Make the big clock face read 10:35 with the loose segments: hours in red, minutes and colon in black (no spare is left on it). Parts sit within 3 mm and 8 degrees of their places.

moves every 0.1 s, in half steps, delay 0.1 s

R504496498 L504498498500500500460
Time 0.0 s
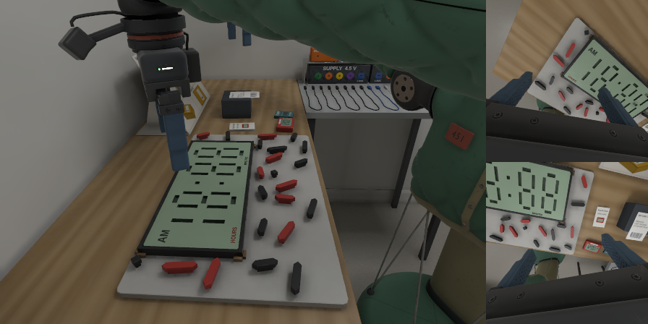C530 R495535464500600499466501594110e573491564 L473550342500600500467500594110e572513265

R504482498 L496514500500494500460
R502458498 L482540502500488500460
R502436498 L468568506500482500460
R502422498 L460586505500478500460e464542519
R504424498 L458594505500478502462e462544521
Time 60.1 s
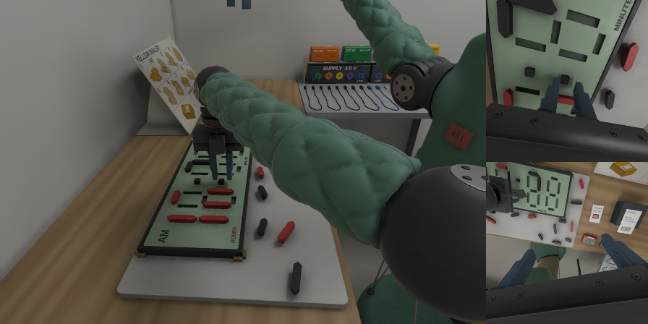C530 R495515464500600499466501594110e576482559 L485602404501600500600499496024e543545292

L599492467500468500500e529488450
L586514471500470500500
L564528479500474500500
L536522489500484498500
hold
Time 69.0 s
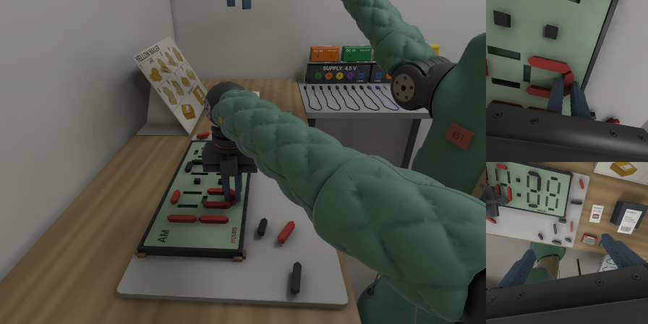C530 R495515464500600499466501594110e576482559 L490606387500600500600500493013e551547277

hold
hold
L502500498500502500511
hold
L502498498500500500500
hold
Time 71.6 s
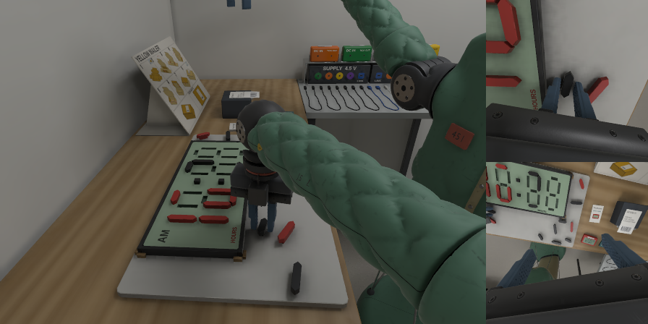C530 R495515464500600499466501594110e576483559 L505608366500600500596500473013e567550256

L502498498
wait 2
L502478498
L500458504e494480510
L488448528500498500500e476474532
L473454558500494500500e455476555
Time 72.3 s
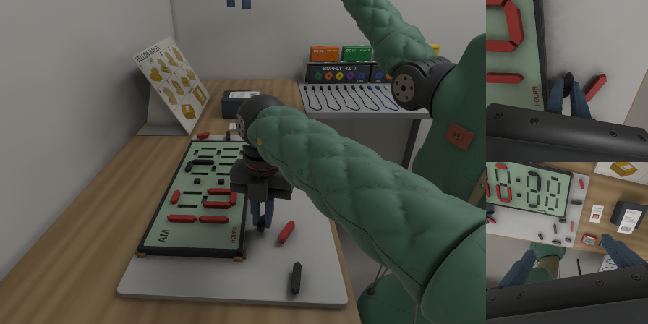C530 R495515464501600499466501594110e576483559 L505604366500600500596500473013e567548256

L461472583500492500500e437488579
L453488593500490500500e433494589
L450498599500490500500e433498597
L450496599500490502500
L452496599500490502500
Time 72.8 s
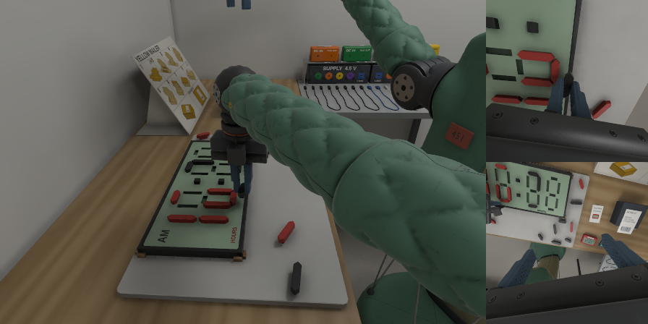C530 R495515464501600499466501594110e576483559 L494598388501600500598499480013e552543276

L450496601502490502500
L450498599502492502500e450506605
L453500595500492502500e456504605
L461506581500492502500e465506593
L471514562500492502500
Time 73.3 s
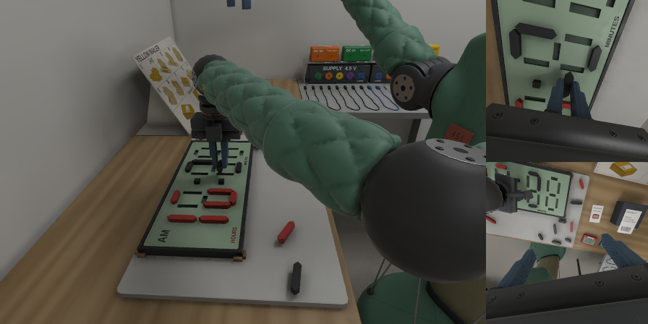C530 R495515464500600499466501594110e576482559 L480598414501600500599499489013e539543302

L486508528
L498502508502498500500
L502496498
hold
L502496500
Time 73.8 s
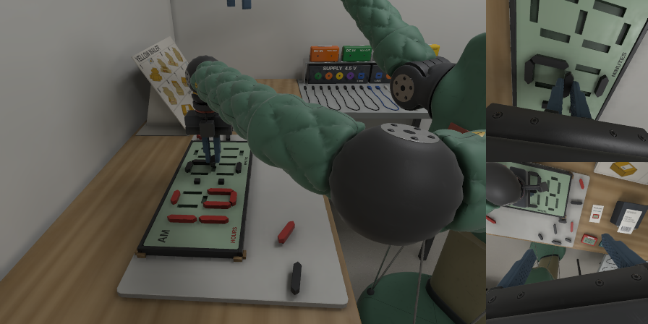C530 R495515464500600499466501594110e576482559 L476601422500600500600500493013e536544311

hold
L502502498
L502512498
L502516498
L502514498
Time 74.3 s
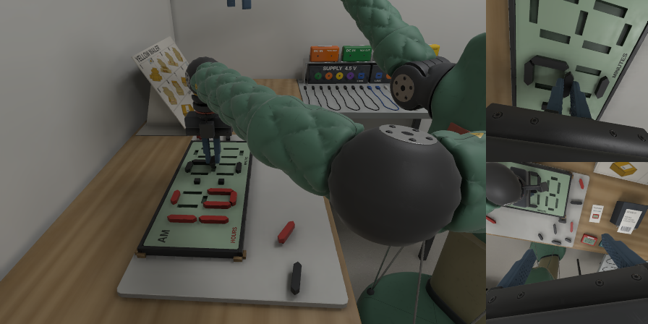C530 R495515464500600499466501594110e576482559 L476602423501600500600499492013e536545311

L502512498
L502512498
L502508500
hold
hold
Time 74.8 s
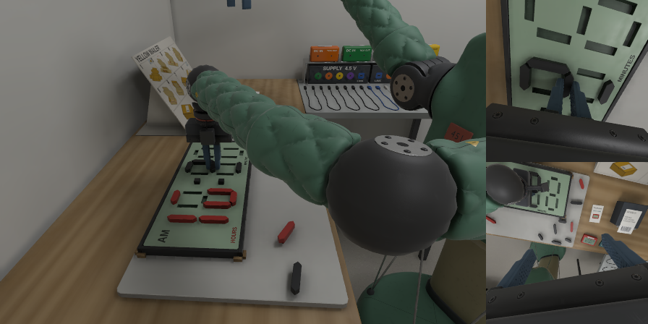C530 R495515464500600499466501594110e576482559 L476606422500600500600500493013e536547311

hold
L502498498500500500511
hold
hold
hold
L504488500
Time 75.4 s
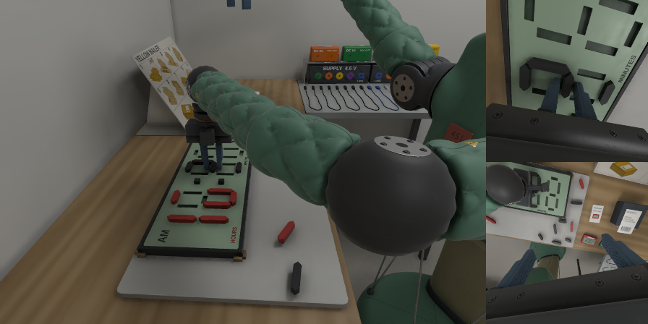C530 R495515464501600499466501594110e576482559 L476606422500600500600500493024e536548311

L504474500
L516466510500504500500
L540468529500508500500e496486522
L565476549500514502500e494486530
L581486563500516502500e491496534
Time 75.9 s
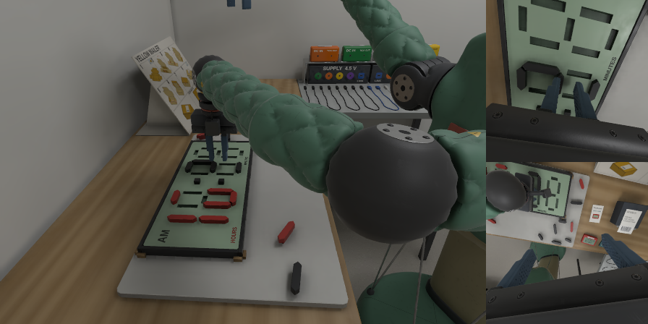C530 R495515464500600499466501594110e576482559 L481601426500600500599500489024e536545312

L591494571500516500500e489500542
L593496571500516498500e487504550
L591498571500516498500e489502548
L593498571500516500500
L591496569500516500500
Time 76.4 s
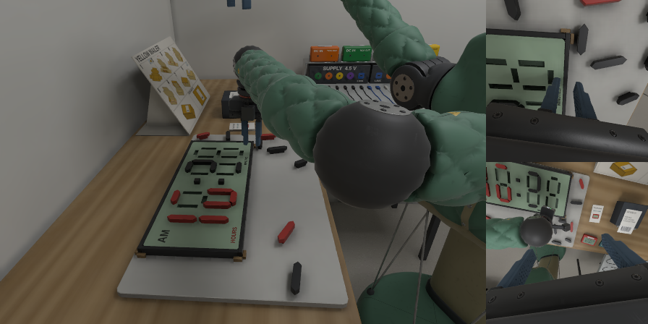C530 R495515464501600499466501594110e576482559 L504600445500600500597500474024e534542321

L591496569502516500500
L589498569502516500500e491502564
L591498569500516500500e493496570
L581506563500514500500e493506566
L567522551500514498500e493518556
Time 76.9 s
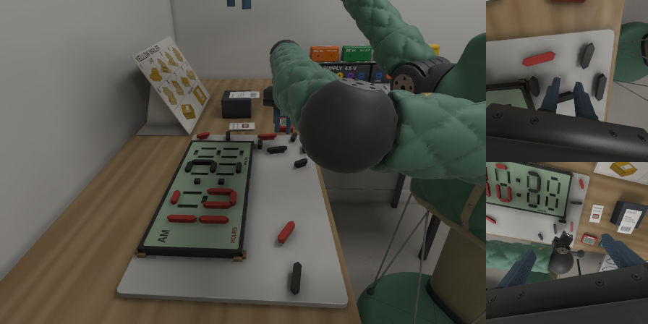C530 R495515464500600499466501594110e576482558 L528600464500600500592500460024e532540337

L542524531500510498500e493524538
L520512512e496518518
L506500502
hold
hold
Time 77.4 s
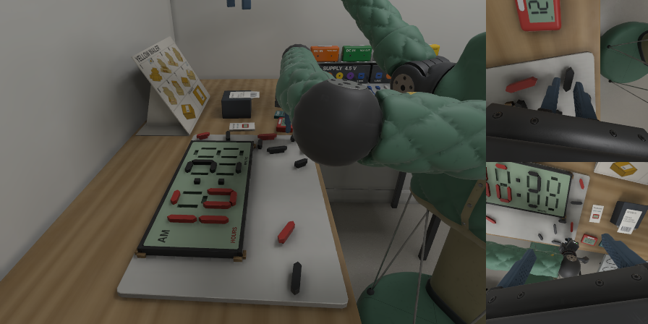C530 R495515464501600499466501594110e576482558 L535604470500600500589499455024e531542344

hold
L506510500500496500500
L508522500500490500500
L506518500
L502508500502496502476
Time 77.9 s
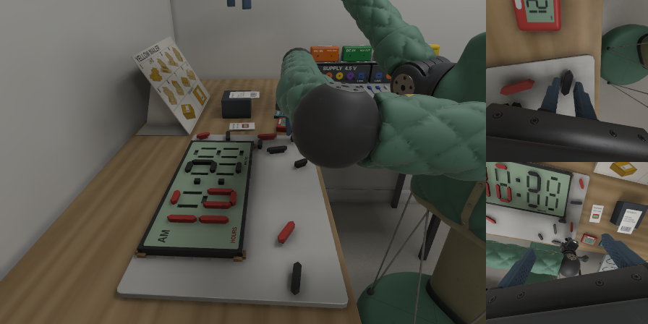C530 R495515464500600499466501594110e576482558 L536608470501600499591499459024e531544345

L502502500
L502500498500500500500
hold
hold
hold
L502480498
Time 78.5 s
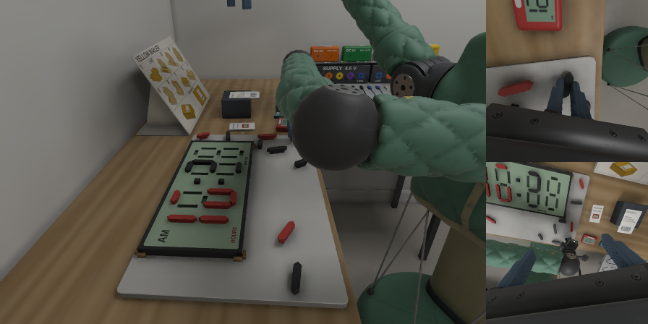C530 R495515464500600499466501594110e576482558 L536608470500600500591500459013e531544345

L498460496
L474450486500494500500
L444454473500488500500e504484478
L419470463500484500500e502494472
L405486457500484502500e500506472
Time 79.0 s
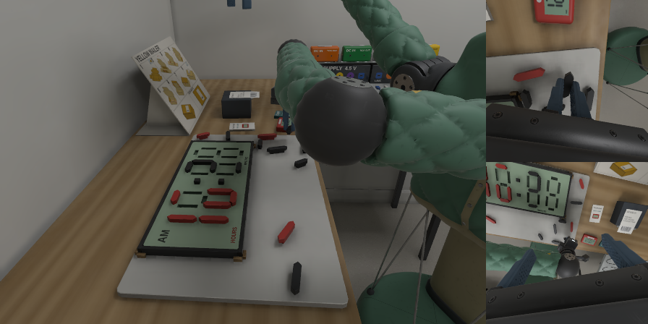C530 R495515464500600499466501594110e576482558 L530600467501600500593499463013e531540342

L399496452500484502500e500510470
L399498454500484502500e500512476
L399496454500484500500e500512482
L399496452500484500500e500512484
L401498452500484502500e498514492
